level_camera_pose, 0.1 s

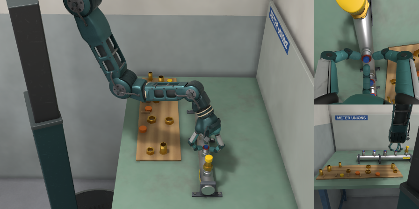R 183 1042 1125, 0 100 0, -78 0 62, 32, tips 0 -24 136, 21 12 136, -21 12 136. Base. Camera 1960, 0 60 80, 100 0 0
R546761531500600500422500562032t500500500i500500500m500500500 B500500500

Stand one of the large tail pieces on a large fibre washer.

R546759531500600500422500562031
